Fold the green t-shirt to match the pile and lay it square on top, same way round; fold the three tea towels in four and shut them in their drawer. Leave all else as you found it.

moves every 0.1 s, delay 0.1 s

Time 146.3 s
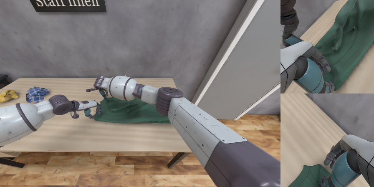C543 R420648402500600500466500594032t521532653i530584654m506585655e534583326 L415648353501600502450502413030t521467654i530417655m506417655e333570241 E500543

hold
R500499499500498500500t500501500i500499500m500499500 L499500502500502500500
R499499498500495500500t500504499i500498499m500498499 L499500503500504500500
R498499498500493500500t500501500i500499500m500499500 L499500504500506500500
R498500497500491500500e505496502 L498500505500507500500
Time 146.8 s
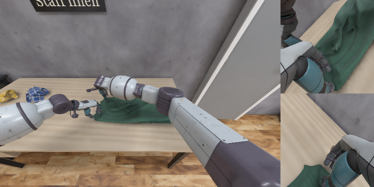C543 R419647401500600500460500592029t521534653i530583654m506583654e534582326 L415648354501600502446502416030t521467654i530417655m506417655e333570242 E500543

R497499496500489500500 L498500506500508500500
R497499496499488501500 L498500506500509500500
R497500496499488501500 L498500505500509500500
R498500497499488500500 L498500505500509500500
R497499496500488500500 L498500505499509500500
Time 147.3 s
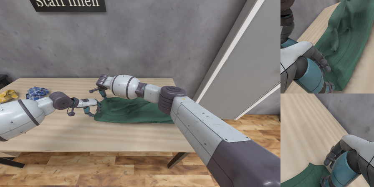C543 R418647399501600500441500581030t521533653i530583654m506584655e537581327 L414648357501600502433502426030t521467654i530417655m506417655e334572245 E500543

R497500496500488501500 L498500505499509500500
R497503496499488501500 L498502505500509500500
R498506497499489500500 L498505504500509500500e502501507
R497509497500491500500 L499508504500508499500e503503507
R498512498500492500500 L499510503500507499500
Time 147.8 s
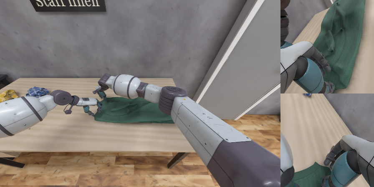C543 R416649397500600500426500567030t521533653i530583654m506584655e537583327 L413650360501600502421502438030t521467654i530417655m506417655e336574249 E500543

R498511498500494501500 L499511502500505500500
R499508499500496501500 L500508501500503500500
hold
R500501499
hold
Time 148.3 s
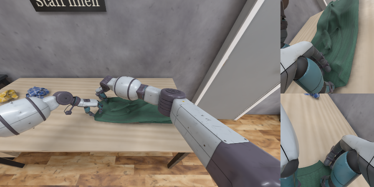C543 R416653397500600500421500562030t521533653i530583654m506584655e537584326 L413653360502600501418502443030t521467654i530417655m506417655e337576250 E500543

L499500500
hold
R500500501499499500500 L500500500500501500500
R500499501499498500500e499495502 L501499499500503500500
R500498502500496500500 L501498498500504500500
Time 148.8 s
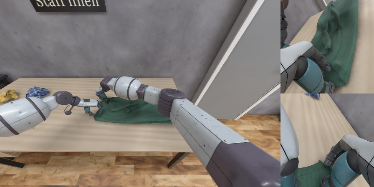C543 R416653397500600499421500561030t521533653i530583654m506584655e536584326 L413653360502600501417502444030t521467654i530417655m506417655e337576250 E500543

R501496503500493500500 L502497497500506500500
R502496504500491500500 L502497496500508500500
R502496504500490500500 L503497496499509500500
R502498504500489500500 L503498496499510501500
R502498505500489500500e494493502 L503499496499510500500
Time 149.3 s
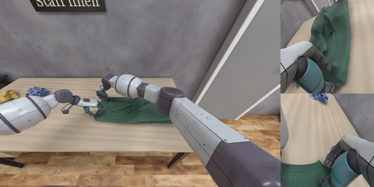C543 R417651399500600500412500547030t521533653i530583654m506584655e535583326 L414651358501600501410501457030t521467654i530417655m506417655e338577251 E500543

R502499504499489500500e494489503 L502500495500510500500
R503499504499489500500e492493501 L502500495500510500500
R503502503500489500500e491500499 L502501495499509500500
R502501503500490500500 L502501497499508500500
R502502503500491500500 L502502497500507500500
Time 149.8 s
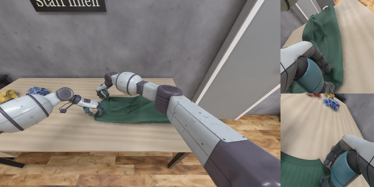C543 R418651401500600500404500528030t521533653i530583654m506584655e531580327 L415652356501600500404501473030t521467654i530417655m506417655e339578253 E500543

R502502502500493500500 L502502498500506500500
R501502501499496500500 L501502498499504500500
R500501500499498500500
R500500500500499500500
L500500500500500500500
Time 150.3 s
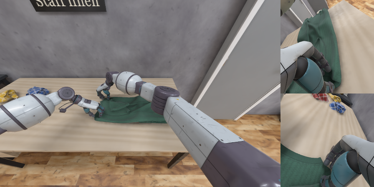C543 R418652401500600500402500520030t521533653i530583654m506584655e528581326 L415652355501600500402501479030t521467654i530417655m506417655e340579254 E500543

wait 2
R500503500 L500502500
R500507500 L500507500
R500511500 L500512500
R500513500 L500513500
R500511500 L500511500
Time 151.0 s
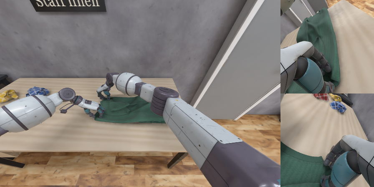C543 R418655401500600499402500520030t521533653i530583654m506584655e527583325 L415656355501600500402501479030t521467654i530417655m506417655e341581255 E500543

R501508500 L500507500
R500507500 Li500499500
R500506501
Rt502499501 L499505500m500498501
R500505501 Lt501500499i500498501
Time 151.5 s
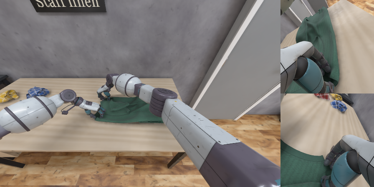C542 R418656402501600500402501520030t520533653i530583654m506584655e526583325 L416657356502600501402502479029t521467654i530418654m506418654e340582255 E500543

L499504500
R500504501 Li500498501m501498501
Rt501500500 Lt500496500i500501500m500502500
R501504500t502508498i500496499m500497499 L500504501t500495499i500503499
R502504500t502519495i500489497m500493498 Lt501481495i500512497m500506498
Rt504531490i500481494m500489496 L500503501t503469489i500521493m501510496
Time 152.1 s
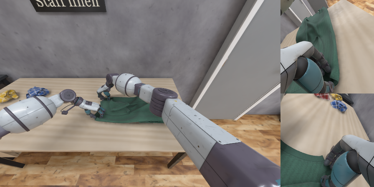C543 R419656401501600500402501520024t521536652i530581654m506582654e527583325 L416656355502600500402502479023t522463652i530420654m506419654e341582255 E500543

R502503501t504533487i500480493m500489496 L500503501t504468487i500522492m501511496
R502502500i500485495m500491497 L501502501t503479491i499516494m500509497
R502502500t503517492i499486495m500493498 L501502500t503480491
R501502499t503517492i499485494 L502503500t503479491i499518494m500504500
R501503500t503518492i499483494m501496500 Lt504478490i500519493m500503500
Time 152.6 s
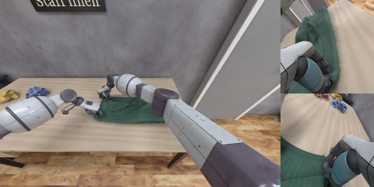C543 R420657401500600500402501520000t522558647i529570651m506568650e528584325 L416657355502600500402502479000t522446648i529429652m506433649e341582255 E500543

R502505500t504519491m501496499 L502504500t504477490i500521492m500504500
R502505500t504520491i500481493m500495499 L502504500t504476489m500504499
R503506500t504521490i500481492 L502504500i499522492
Ri499480492m500496499 L502505501t504475488i499523491m500503499
R503506500t504522490i499480492m500495499 L502505501t504474488
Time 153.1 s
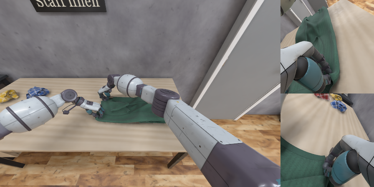C543 R420657401500600500402500520000t522558648i530569652m506565650e529584325 L417657356502600500402502479000t522447649i530429653m506437649e341582256 E500543

R503505501 Li499523490
Rt505523489i500478491 L501504500t503473487m500503499
Rt504523488m501495498
Rt504524488i499478491
Ri502477490 Lt505475488i495522491m501504499
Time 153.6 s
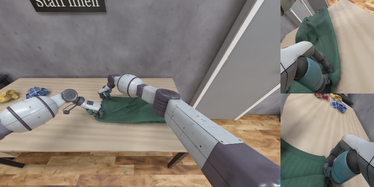C543 R420656401500600500402500520000t520558649i527570653m506563651e530584325 L418657356502600500402502479000t521444649i534432653m506437650e341583256 E500543

Rm500495498
Rt504522489i492485493m500493497 Lt505474488i495522490
Lt505473487i495523490m500505498
Ri495485493
Ri500481491 Li497524489
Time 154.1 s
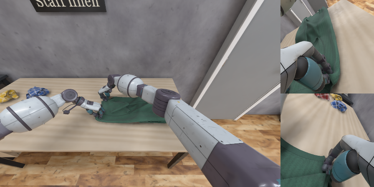C542 R421657401500600500402500520000t518565647i528564652m504565652e530584325 L418656356502600500402502479000t520444650i531432654m506438651e341582256 E500543

Lt507472486i498525488m501506498
hold
R501503502 L499504501
R501502502e502496502 L499502502
R500502502t507514493i500485493m503494498 L498502502t507477490i500521491m500504498
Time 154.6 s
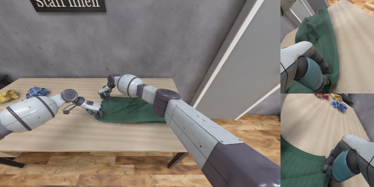C543 R421656401500600500402500520000t517565647i528564652m504565652e530584326 L418656355502600500402502479000t518445650i529431654m506437652e341582256 E500543

R498501502t506500500i501493498m502498500 L498502501t505491497i501512495m500499500
R497501501t504483505i501506501m502506502 L497502500t504508503i501499500m500491503
R497502501t503481507i500506502m501504503 L497502499t503510503i501498500m500494503
R497502501t502479507i500509502m501509503 L497502499t503514503i499497500m500492502
R497502501t502481507 L497502500t501507502i500498500m500498501
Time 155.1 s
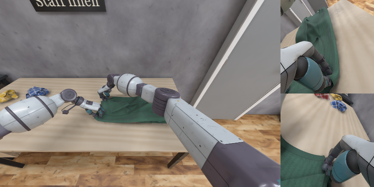C543 R420656401500600500402500520000t519564647i531566653m505565652e529583325 L417656355502600500402502479005t521454653i530428655m506430654e341582255 E500543

R496502501t502478506i499513502m501514503 L497502500t500505501i500496500m500495501
R496502501t502474506i498518502m501519503 L497502500t500505500i500492500m500492500
Rt502470507i497523502m501523504 L497502500t500508500i500488500m500487500
Rt502471506i498526502m502525503 Lt500512500i500486500m500485500
R500501501t501485502i498518500m502518501 L499500500t500511500i500488500m500488500
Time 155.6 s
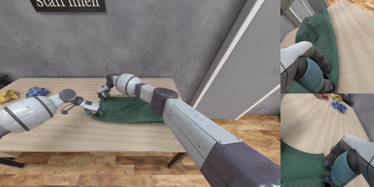C543 R418656401500600500402500520028t521539652i529587654m507586654e527583325 L416656355502600500402502479025t522463653i530418654m506416654e341582255 E500543

R500499501t500489501 L499497500t499510500i500491500m500492500
R500495501i499507500m500506500 L499494501t499508500
R500492501t501515497i501492499m498495499 L500492501t500495500i500499500m500499500
R500493500t503531492i502480497m498487497 L501493500t502477495i500511498m500507498
Rt500499501i502501501m499500500 Lt503464490i500521496m500512497
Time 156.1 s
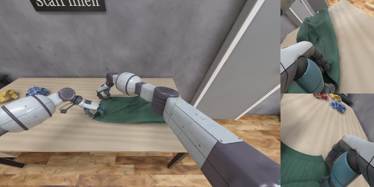C543 R418653401500600500402500521024t523545650i529588653m506592654e528581326 L416653355501600500402501479031t522463652i530412654m506411654e340580254 E500543

Rt499487503i501505502m500501501 Lt500505501i500498501m500500501
Ri500504501m500500501 L499501500i500493502m500498502
Ri500494500m500495500 Li500494502m500499502
Rm500495500
Ri500495500m500495500
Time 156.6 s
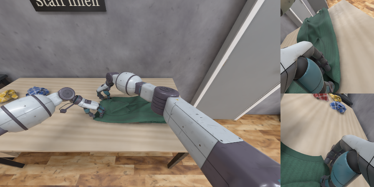C543 R418653401500600500402501520036t521532653i530588655m506589654e528581326 L415653355501600500402501479032t522467653i530415654m506415655e340580254 E500543

Rm500495500
R500501499500501499500t501515497i500491498m500497499 L500501501501500499500
R499501499500501497500t500499500i500499500m500499500 L499501501501500497500
R498500499499502496500t500496500 L499500501501500496500
R498500499499502496500 L499500501501500496500
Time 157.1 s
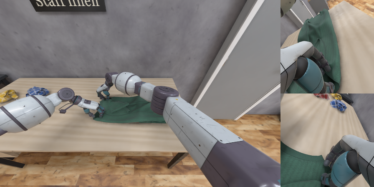C543 R418653401504600499403504522029t522535653i530583654m506585654e526580326 L415653355505600501402505479032t522468653i530416654m506416655e340581253 E500543

R499500499500502497500 L499501501501500496500
R499500499500501497500 L499502501500500497500
R500500499499501498500 L500501501500500498500
L500500501
R500501500500500499500 L500500500500500499500
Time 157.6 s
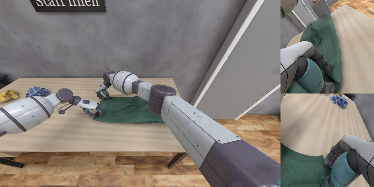C543 R418653400508600498403508524032t521532653i530584655m506585654e524579326 L415653356510600502403510479032t522468653i530416654m506416655e340581253 E500543

L500500500
hold
hold
R500502500 L500503500
R501506500 L501506500
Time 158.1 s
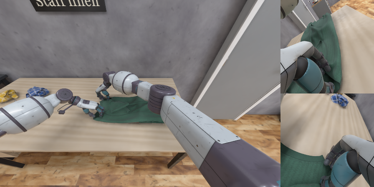C543 R418654400509600498403509524032t521532653i530584655m506585654e524578325 L415654356510599502403510479032t522468653i530416654m506416655e340582253 E500543

R501509500 L501509500
R501510500 L501509500
R501509500 L501508500
R501507500
L500506501
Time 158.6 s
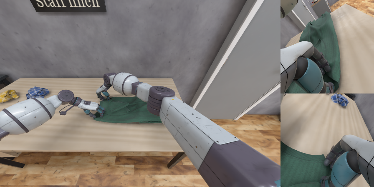C542 R418656401508600498403508524032t521532653i529583654m506584654e523580326 L415656357510600502403510479032t521468653i530416654m506416655e341583254 E500543

R501506501m499500500
Ri501502501 L500505501
hold
R501505500i501503501m500500501 L500504500
R501505500
hold
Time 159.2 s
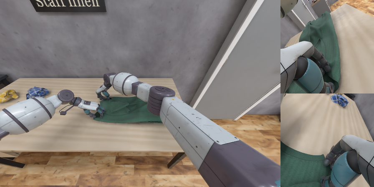C543 R418655400508600498403508524032t521532653i530583654m505584655e523580325 L415656356509600502403510479032t521468653i530416654m506416655e340583253 E500543

Ri500504501
Lt501501501
L500504501
hold
R501505500500500500500m501501500 L500504501500500501500
R502505500500500502500i500502501m501499500 L500504500500500502500t500499500i500499500m500501500
R502505500500500502500t500501500i500501500 L501504500499500502500t500499500
R502505500t501513497i500492498m500495498 L502504501t501488497i500506499m500504499
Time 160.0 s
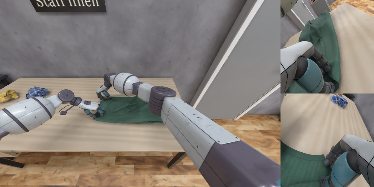C543 R418655400505600499403506524032t521532653i530584655m506584655e526581325 L415656356507600502402507479031t521467653i530416654m506416655e341583254 E500543

Rt502526493i500483495m500491497 Lt503475493i500515496m500508497
R502505500t504536487i499476492m500487495 L501503501t504464487i500523493m500512496
Ri499481493m500489496 L502502500t503471488i499520493m500511496
R502502499t502517493i500487496m500492498 L502502500i499516495m500508498
R503502499t503516493i500485495m500495500 L502502500t503480491i499517494m500505499
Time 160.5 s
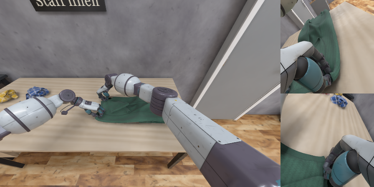C543 R419656400505600499403506524000t522557646i529569651m506570650e527582325 L416657356507600501402507479000t523445648i529427652m506429650e341583254 E500543

Rt503517492i500483494m500495500 L502503500t503479490i500519493m500504499
R502504500t503519492i499482493m500495499 L502504501t503477490i500520493m500504500
R502505500m500495499 Li500521492
R503505500t504521491i500481492m500495499 L502504500t503476489i500522492m500503500
Rt504521490i500480492m500495499 L502504501t504475488i500523491m500504499
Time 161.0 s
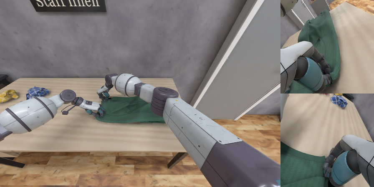C543 R420656400505600499403505524000t521557648i529569652m506565650e528582326 L417657357507600501402507479000t522445649i529426653m506435650e342584255 E500543

R503505500t504522489i499479491m501495498 L502504501500500500500
Rt504523489i499478491m501494498 Lt504475488i498523491
L501504500t504475488i498523491m501503499
Lt505475488i498524491
R501505502t506525488i504477490m500494497 Lt505474487m501504498
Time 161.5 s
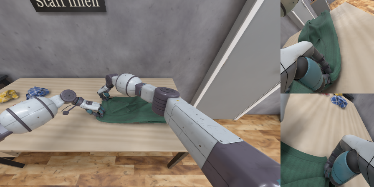C542 R420656400505600499403505524000t520556649i525568653m506563651e529582326 L418657357507600502402508479000t521443649i531428654m506436650e342584255 E500543

Li498524490
Ri502476490 Lt507473487m500505498
Rt504525488
Rm501494497
Rt506526487i501476489 Li497524489m500507497
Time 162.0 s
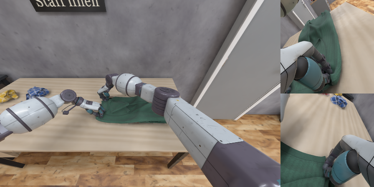C543 R420656400505600499403505524000t520557649i527567654m506562651e529582326 L418657357508600502403508479000t520441649i532430654m506435651e342584255 E500543

Rt506527486m500493497
Li498519491
hold
Rm501494497 Lt506478489
Rt505527486 L499504500i494515493
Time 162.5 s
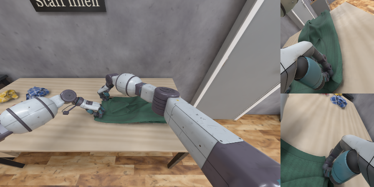C543 R420656400505600499403505524000t521557649i529567654m505561651e529582326 L418657357507600502402508479000t521436647i535438651m505435652e342584255 E500543

Lm502508496
Li495513494
Ri499476489 Li496515493
Lm501510496
R500503499 L499501500i497516492
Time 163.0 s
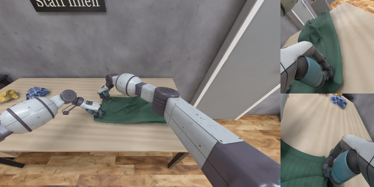C543 R420656400505600499403505524000t521557649i531566654m506561651e529582326 L418657357507600502402508479000t519433646i530438652m505434652e342584255 E500543

R500500499i497477489m501494497 L499499501
R499500500t503520490i497482491m501497498 L498498501t506489494i499511494m502507497
R497500501t501506498i498491496m500502500 L498499500t502504502i497503499m501502500
R497500500t500490503i499504500m499510503 L497500499t501521506i498492502m500494501
R496501500t500490504i499503501m499507503 L497500499t501520507i499491503m500497501
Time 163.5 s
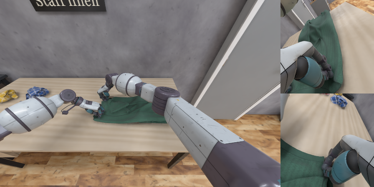C543 R420655400505600499403506524000t522556650i531567654m506563652e528581325 L417656356507600502402507479000t520434646i532438652m505433653e341583254 E500543

R497501501t500488503i499505500m500509502 L497500499t502523507i499490503m500494502
R497501501t500495501i499503500m500503500 L497501499t502521507m500496502
R498502501t500494500i499506500m500506500 L497501500t502524508i498488503m500492502
R497501500t500493500i499509500m500509500 L497501500t502528508i499485503m500489502
R498501500t500490501i499514501m500514501 Lt502531508i499482503m501487502
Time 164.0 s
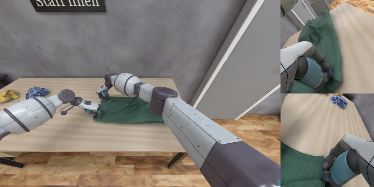C543 R419656400506600499403506524009t521543653i529573654m506573654e526581325 L416656356507600502402507479000t519435646i531436652m505432652e341583254 E500543

Rt500489500i500517500m501516500 Lt503533508i499480503m501484503
R500499500i500514500m500508500 L500499500t504531507m500488502
R500498500 L500497500t501512501i499493500m500495500
R499498501m500498501 L499497500t500508501
R499499500t500507499i501500500m500499500 Lt500504500i500499500
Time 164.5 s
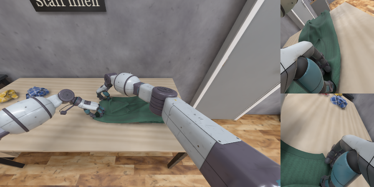C543 R418655400506600499403506524038t521532653i529592654m506588654e526581325 L415655356507600502402507479032t521468653i530416655m505416654e341582253 E500543

Rt501520496i500489499m500496499 Lt500501500
Rt503531490i500480496m500492497 Lt500498500
Rt504531488i500479495m500491497
Rt499481504i501503502m500502501
R500500500500501501500
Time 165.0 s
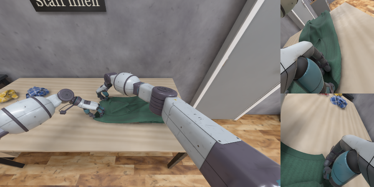C543 R418655400506600499403506524000t524561645i530575651m506579652e526581325 L415655356507600502402507479033t521469653i530415655m505416654e341582253 E500543

R500499500500502501500t498474507 L500500500500499500500
R500499500500503501500i500503501m500501501 L500499500
R500499499500503501500 L499498500500498500500
R500499499501503501500 L499498500
R499499499501503501500 L499499500500499501500
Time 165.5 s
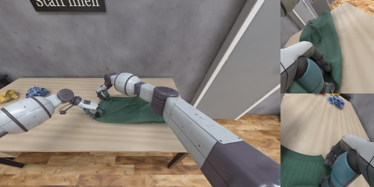C543 R418654400504600499404504528033t521531653i530585655m506585654e529581326 L415654356507600502403507477033t521469653i530415655m506416654e340582253 E500543

L500499501500499501500
R500500500500501500500 L500500501500499500500
L500500500
R500500500
hold
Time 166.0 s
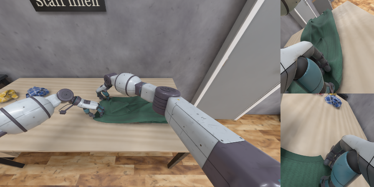C543 R418654400503600499405503531033t521531653i530585655m506585654e530581326 L415654356507600502403507476033t521469653i530415655m506416654e340582253 E500543

hold
R500502500 L500502500
R500505500 L500505500
R500508500 L500507500
R500508500 L500508500
R500507500 L501508500
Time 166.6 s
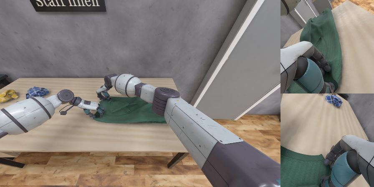C543 R418656400503600499405503531033t521531653i530584655m506584654e529583325 L415656356507600502403507476033t522468653i530415655m506416654e340583253 E500543

R501507500 L501508500
L500506500
R500506501m500501500
Ri500501500 L500505501
R501505500
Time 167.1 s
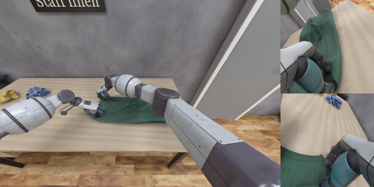C543 R417656400502600500405502531033t521531653i530584654m506584654e529583326 L415656357506600502403506476033t521468653i530415655m506416654e340583253 E500543

L500504501t501501500
R501504501
Li500501500
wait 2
Rt500502500i500499500m500498500 L501504500t500499500i500502500m500501500
R501505500t501511498i500494499m500497499 Lt501491498i500507498m500503499
R502505500t502524493i500485496m500493498 L502505500t502477494i500515496m501508498
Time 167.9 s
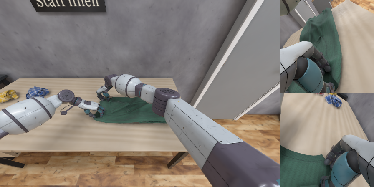C543 R418656400502600500405502531031t521532653i530584654m506584654e529583326 L415656357506600502403506476032t521469653i530417655m506416654e340583253 E500543

Rt504535487i500477493m500489496 Lt504465488i499522493m501512496
R502504500t503529488i500481493m500489496 L502503501t503470488i499519493m501511496
R502502500t502519492i499486495m500492498 L501502501t502481492i500514495m500509497
R502502500t502519492i499485495m500495499 L501502500t502487495i500513495
R502503500t502520491i499484494m500495499 L501502500t503487495i500514495m500504500
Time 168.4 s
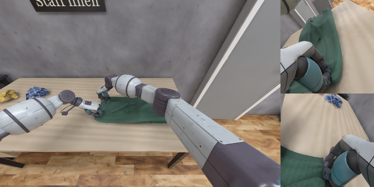C543 R418656400503600499405503531000t523554648i530572651m506571650e530583325 L416657357507600502403507476000t522441645i530431651m506431650e341583253 E500543

R502503500t503520491i500482494m501495499 L502502500t503488496
Rt502516493i500485495m501496500 Lt502492498i500513496m500502501
Rt501512496i499488497m500498501 Lt502498500i499509498m500500501
Rt501507498i499492498m500500501 L501503500t501503502i499506499m500499502
R502504501t500502500i499495499m500501501 Lt501505503i499504500m500498502
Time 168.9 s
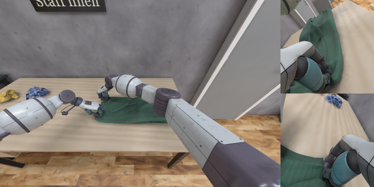C543 R418656399503600499405503531000t522553649i530570653m506569652e530583326 L416657357507600502403507476000t521444648i530431653m506432652e341584254 E500543

Rt500500501i500497500m500501502 Lt501506503i500502500
Rt500498501i500499500m500502501 Lt501505502i501500500
Rt500497501m500502501 Lt501504502
Rt500497502i500501501 Lt500504502i500498501m500499501
Rt500496502i500502501 Lt500505502
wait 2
Rt500498501m500501501
